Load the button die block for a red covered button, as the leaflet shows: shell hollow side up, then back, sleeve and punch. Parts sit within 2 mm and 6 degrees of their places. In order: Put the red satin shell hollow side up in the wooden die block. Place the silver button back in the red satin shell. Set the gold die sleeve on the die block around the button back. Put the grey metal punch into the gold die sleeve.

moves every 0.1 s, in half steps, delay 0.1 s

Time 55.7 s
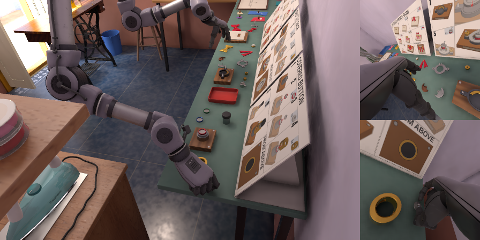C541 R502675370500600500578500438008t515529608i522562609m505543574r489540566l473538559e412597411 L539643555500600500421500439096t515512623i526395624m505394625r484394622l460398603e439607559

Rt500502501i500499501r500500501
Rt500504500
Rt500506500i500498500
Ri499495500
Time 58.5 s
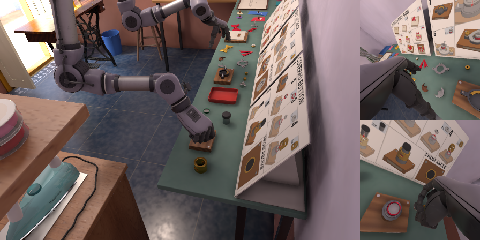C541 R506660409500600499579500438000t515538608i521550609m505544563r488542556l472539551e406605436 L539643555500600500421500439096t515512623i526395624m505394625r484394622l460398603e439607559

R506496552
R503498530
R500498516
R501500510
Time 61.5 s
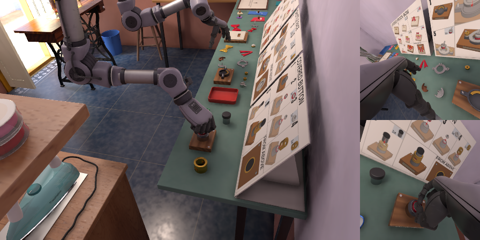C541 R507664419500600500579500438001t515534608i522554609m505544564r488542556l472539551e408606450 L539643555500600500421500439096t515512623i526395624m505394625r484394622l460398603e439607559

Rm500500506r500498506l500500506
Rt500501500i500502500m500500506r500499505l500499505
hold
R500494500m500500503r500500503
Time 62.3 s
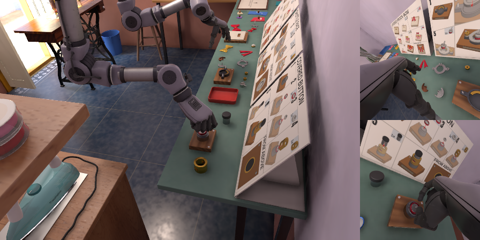C541 R507659419500600500579500438005t515532608i522561609m505544574r489540566l473537559e408606450 L539643555500600500421500439096t515512623i526395624m505394625r484394622l460398603e439607559

R500472500
R500484500
R500492500
hold
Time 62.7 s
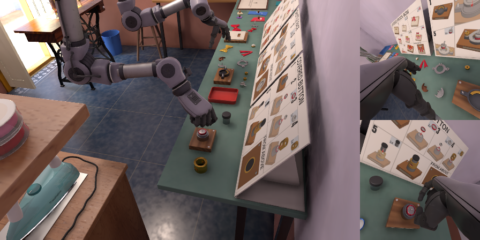C541 R507654419500600500579500438005t515532608i522561609m505543574r489540566l473537559e407606450 L539643555500600500421500439096t515512623i526395624m505394625r484394622l460398603e439607559

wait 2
Rt500499502i500502503m500500501
Rt500492509i501510511m500501512
Rt499477516i502527517m500514535
Rt500464514i503537512m500537547
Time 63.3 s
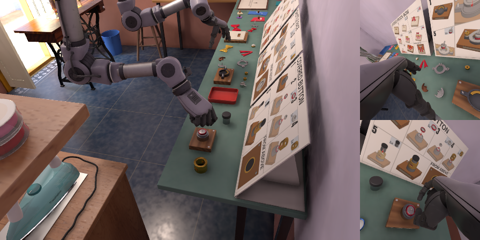C541 R507654419500600500579500438013t515528614i523567618m505543582r489540566l473537559e407606450 L539643555500600500421500439096t515512623i526395624m505394625r484394622l460398603e439607559

Rt501468507i503532503m500557537
Rt501478499i501515498m500549516
Rt500489497i501506498m500529502
hold
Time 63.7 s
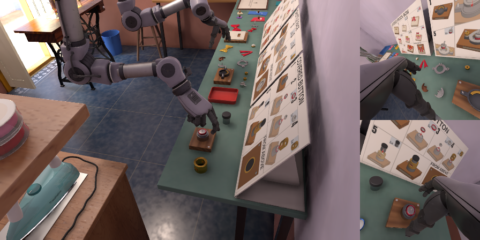C541 R507654419500600500579500438095t515491624i526603625m505600626r489540566l473537559e407606450 L539643555500600500421500439096t515512623i526395624m505394625r484394622l460398603e439607559

hold
hold
hold
R501502491500496500500t500509502i499494501m500497500
R500504481500490500500t500512502i499490501m500494500
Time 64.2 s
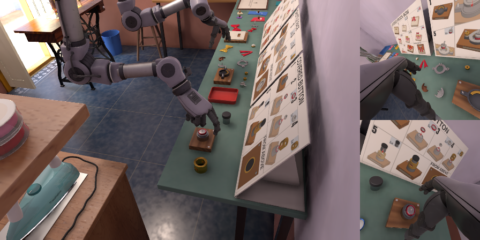C541 R507654419500600500579500438096t515487623i526605624m505606625r489540566l473537559e407606450 L539643555500600500421500439096t515512623i526395624m505394625r484394622l460398603e439607559

R496508467500482500500t500514502i499488501m500491500
R494510459500476500500t500512500i499490500m500490500
R493510454500472500500t500510500i499490500m500489500
R493510454500468500500t500509500i499490500m500489500
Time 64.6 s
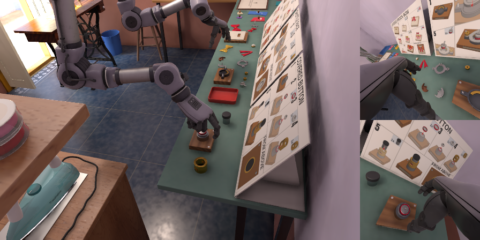C541 R506656413500600500586500449077t515502625i525592626m505597625r489540566l473537559e405605440 L539643555500600500421500439096t515512623i526395624m505394625r484394622l460398603e439607559

R493510456501468498500t500504500i500495500m500489500
R493510456501468498500t500503500i500497500m500495500
R493510454500466500500t500499500m500500499
R494510452500466500500t500504500i500497500m500499500r500500499
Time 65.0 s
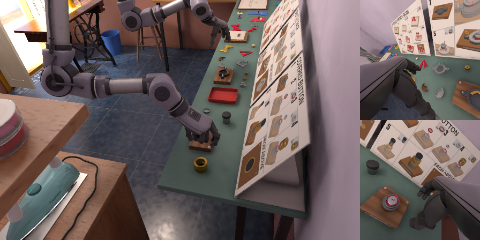C541 R505658403500600500596500471059t515510625i524584626m505584625r489540566l473537559e401599421 L539643555500600500421500439096t515512623i526395624m505394625r484394622l460398603e439607559

R494510455500472500500t500500499i500499500r500501500
R493510456500478500500t500501500m500499501
R494508466500488500500m500498500
R497504477m500499500
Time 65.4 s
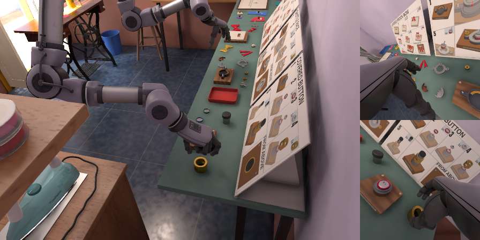C541 R503660393500600500600500493057t515511624i524582626m505584625r489540566l473537559e401592407 L539643555500600500421500439096t515512623i526395624m505394625r484394622l460398603e439607559

R498504487
R500502493r500499500
hold
R500500500
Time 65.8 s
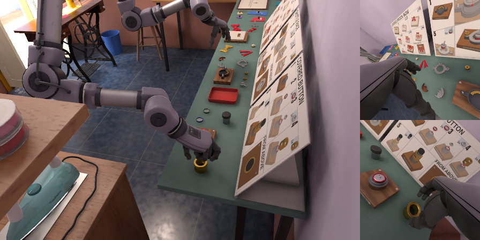C541 R503661390500600500600500495056t515511625i524582626m505583625r489540566l473537559e402590404 L539643555500600500421500439096t515512623i526395624m505394625r484394622l460398603e439607559

R500500500
hold
R500502500
R500516500
R500530500
R500530500
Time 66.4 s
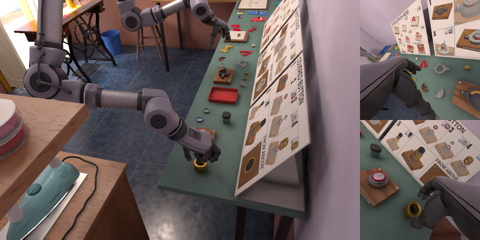C541 R503664389500600500600500495056t515511625i524582626m505583625r489540566l473537559e402591405 L539643555500600500421500439096t515512623i526395624m505394625r484394622l460398603e439607559

R500524500
R500516500500498500500
R500510500
R500504500
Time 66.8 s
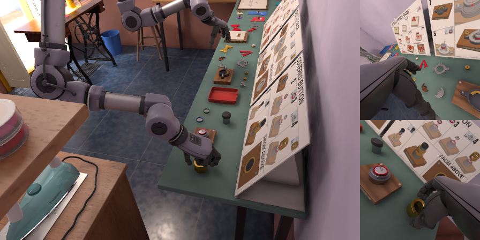C541 R503668390500600500600500496056t515511625i524582626m505583625r489540566l473537559e404593408 L539643555500600500421500439096t515512623i526395624m505394625r484394622l460398603e439607559

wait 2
Rt500501500i500498500m500498500
Rt500504500i500495500m500495500
Rm500495500
Rt500505500i500495500m500495500
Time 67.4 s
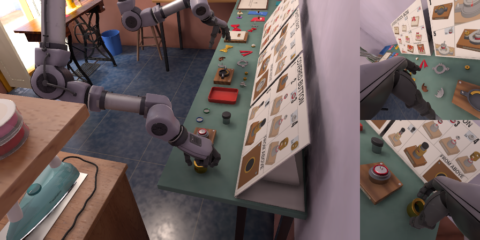C541 R503669390500600500600500496053t515512625i523580626m505581625r489540566l473537559e404594408 L539643555500600500421500439096t515512623i526395624m505394625r484394622l460398603e439607559

Rt500504500i500495500m500495500
Rt500504500i499495500m500495500
Rt500504500i499494500m500495500
Rt500504500i499494500m500495500
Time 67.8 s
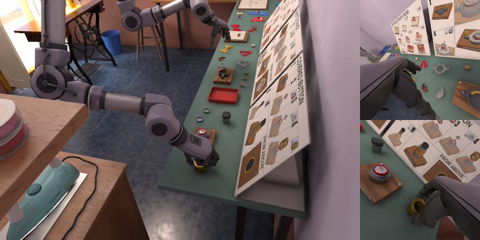C541 R503669390500600500600500496042t515517625i523574626m505574625r489540566l473537559e404594408 L539643555500600500421500439096t515512623i526395624m505394625r484394622l460398603e439607559

Rt500501500i500499500m500499500
Rt500507499i500498499m500498499r500500499
Rt501513497i500495498m500496498r500500497l500500498
Rt501516497i499493499m500494498
Rt501514497i499493499m500493498r500500497l500500497
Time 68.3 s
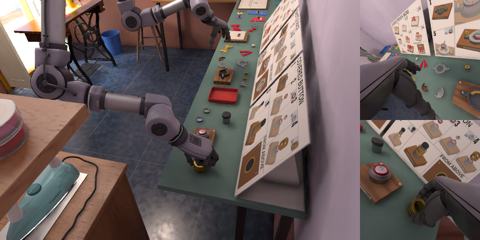C541 R503669390500600500600500496037t515520624i523571625m505572625r489540564l473537558e404594408 L539643555500600500421500439096t515512623i526395624m505394625r484394622l460398603e439607559

Rt501514497i499491498m500492498r500500497
R500490500500502500500r500500497l500500498
R502478501500504500500r500500497l500500498
R501464505500514500500
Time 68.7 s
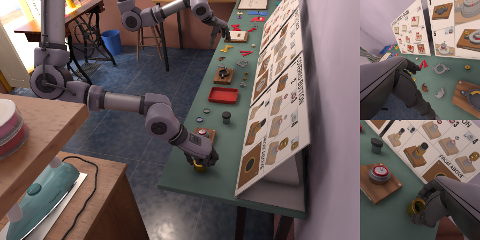C541 R503667390500600500600500494037t515519624i523570625m505571625r489540561l473537555e404593408 L539643555500600500421500439096t515512623i526395624m505394625r484394622l460398603e439607559

R502456513500526500500t501516497i499493499r500501497l500501498
R503458523500534500500
R506464529500536500500
R506472534500536500500t501515497r500501499l500501498
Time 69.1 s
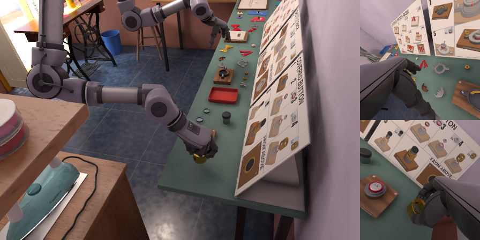C541 R503659393500600500597500474037t515519624i523571626m505571625r488541558l473538553e401594409 L539643555500600500421500439096t515512623i526395624m505394625r484394622l460398603e439607559

R506478536500536500500
R506484536500536500500
R506486536500536500500r500501499l500501499
R507488539500536500500
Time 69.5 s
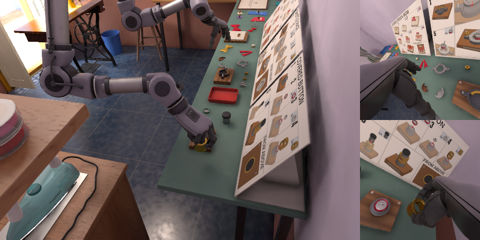C541 R504654401500600500586500449037t515520624i523571626m505572625r488542557l472539551e402600422 L539643555500600500421500439096t515512623i526395624m505394625r484394622l460398603e439607559

R508488542500536500500
R505490543499536502500
R507488544499536502500
R507490546500534500500
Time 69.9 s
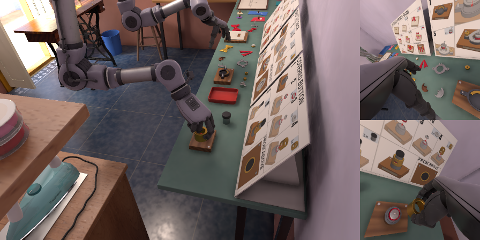C541 R505652410500600500568500427037t515520624i523571626m505572625r488542556l472540551e407605440 L539643555500600500421500439096t515512623i526395624m505394625r484394622l460398603e439607559

R507490546500530500500
R505494538499518502500
R504500525499508502500
R503502514
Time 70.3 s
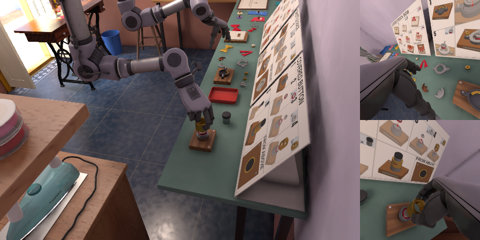C541 R507650419500600500554500416037t515520624i523571626m505572625r488542556l472540551e413607456 L539643555500600500421500439096t515512623i526395624m505394625r484394622l460398603e439607559

R502504508
hold
hold
hold
R500514500
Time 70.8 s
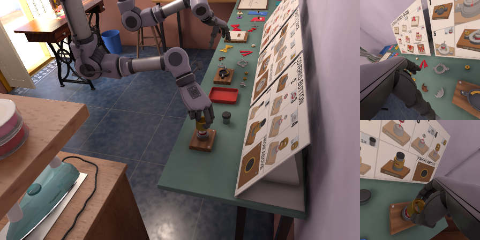C541 R507651420500600499553500415037t515520624i523571626m505572625r488542556l472540551e414607458 L539643555500600500421500439096t515512623i526395624m505394625r484394622l460398603e439607559

R500526500
R500528500
R500524500
R500518500
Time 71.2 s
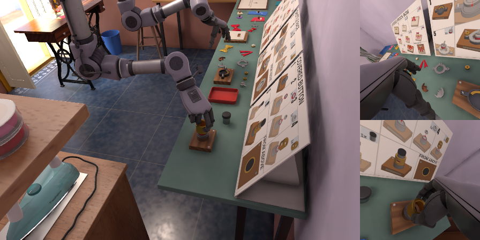C541 R507655420500600499553500415037t515520624i523571626m505572625r488542556l472540551e414607458 L539643555500600500421500439096t515512623i526395624m505394625r484394622l460398603e439607559

R500516500
R500512500
R500508500
hold
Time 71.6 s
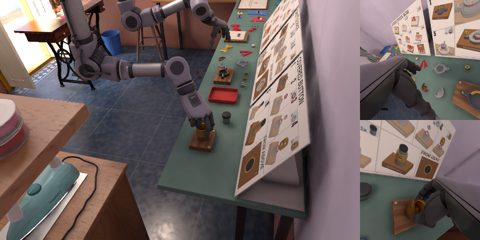C541 R507659420500600499553500415037t515520624i523571626m505572625r488542556l472540551e414607458 L539643555500600500421500439096t515512623i526395624m505394625r484394622l460398603e439607559

R500502500
hold
Rt502515497r500501500
Rt502511499i500494499m500495499
Rt501504500i500498500m500498500r500500499
Rt500499500i500501500m500501500r500499500
hold
Ri500501500m500501500
Rt500499500i500501500m500501500
Rt500497500i500503500m500503500
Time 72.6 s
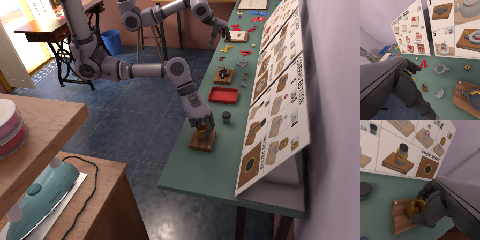C541 R507659420500600499553500415041t515517624i523572626m505573625r488542556l472540551e414607458 L539643555500600500421500439096t515512623i526395624m505394625r484394622l460398603e439607559

Rt500493500i501508500m500507500r500499503l500499502
Ri501509500m500507500r500499505l501498505
Rt500497500i501506500r500498507l501498506
Rr500499506l500499505
Rt500501500r500499505l500500504
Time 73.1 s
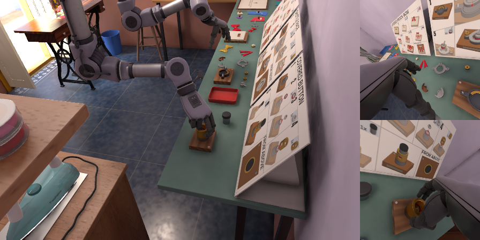C541 R507659420500600499553500415054t515512624i524580626m505580626r488541560l473538554e414607458 L539643555500600500421500439096t515512623i526395624m505394625r484394622l460398603e439607559

R500498500r500500503
R500490500
R502480501
R509470508500490500500
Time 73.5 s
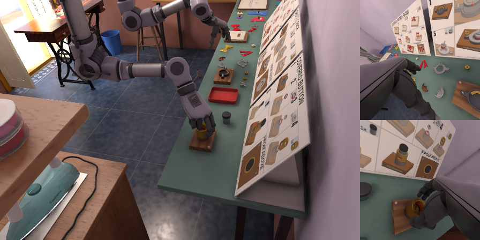C541 R507659420500600499553500415054t515512624i524581626m505581626r489540566l473538559e414607458 L539643555500600500421500439096t515512623i526395624m505394625r484394622l460398603e439607559

R518468517500480500500
R527480525500472500500
R531496530500466500500
R529504529502464501500
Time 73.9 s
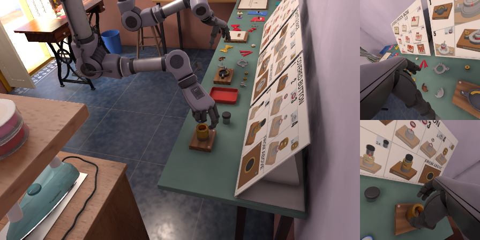C541 R510653423500600499562499421054t515512624i524581626m505581626r489540566l473538559e415607460 L539643555500600500421500439096t515512623i526395624m505394625r484394622l460398603e439607559

R529506526503462499500
R527506525501462498500
R527508525500462500500
R527508525500462500500
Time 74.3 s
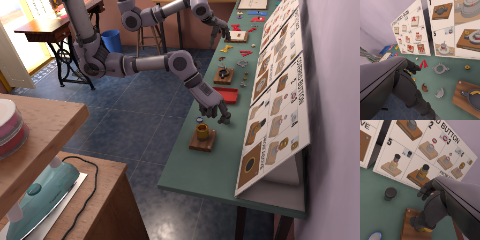C541 R517654429500600500581500442054t515512624i524581626m505581626r489540566l473538559e417607460 L539643555500600500421500439096t515512623i526395624m505394625r484394622l460398603e439607559

R528506524501464498500
R529506526501462498500
R529508529500462500500
R533508531501464498500
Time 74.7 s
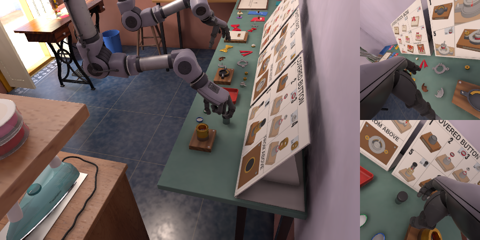C541 R523656436500600500596500471054t515512624i524581626m505581626r489540566l473538559e421607459 L539643555500600500421500439096t515512623i526395624m505394625r484394622l460398603e439607559

R533508531501468498500
R527506525500478500500
R518504520502490501500
R511504513
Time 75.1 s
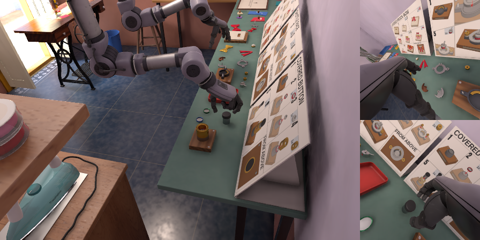C541 R530657442500600499600500493054t515512624i524581626m505581626r489540566l473538559e427607459 L539643555500600500421500439096t515512623i526395624m505394625r484394622l460398603e439607559

R508502507
hold
hold
hold
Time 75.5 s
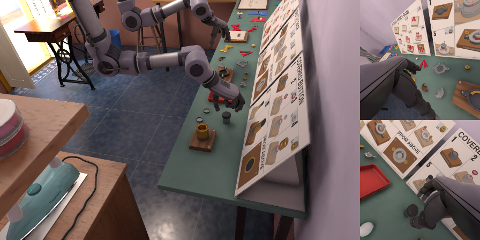C541 R532658444500600500600500495054t515512624i524581626m505581626r489540566l473538559e429607460 L539643555500600500421500439096t515512623i526395624m505394625r484394622l460398603e439607559

R500516500t500502500i500498500m500498500
R500532500t500501500i500499500m500499500
R500530500t500506500i500497500m500497500r500500499
R500524500t500501500r500500501
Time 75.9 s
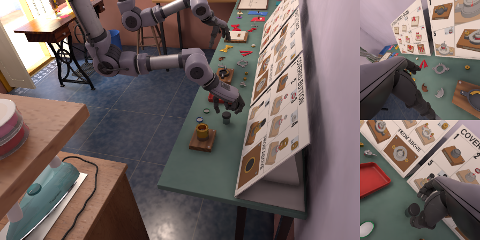C541 R532661444500600500600500495052t515513624i523580626m505580626r489540566l473538559e429607460 L539643555500600500421500439096t515512623i526395624m505394625r484394622l460398603e439607559

R500516500t500501500m500499500
R500510500t500506499i500496499m500496499r500500499l500500499
Rt500501500i500499500m500499500r500500499l500500501
R500502500r500500499
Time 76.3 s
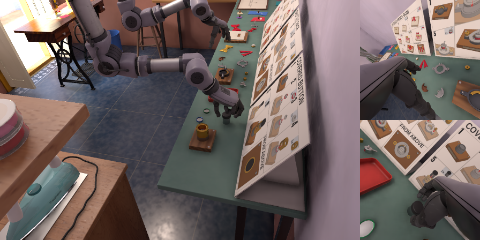C541 R532665444500600500600500495046t515516624i523577626m505578625r489540566l473538559e430607460 L539643555500600500421500439096t515512623i526395624m505394625r484394622l460398603e439607559

Ri500501500r500500501l500500501
hold
Rt500502500i500498500m500498500
Rt500505500i500495500m500495500
Rm500495500
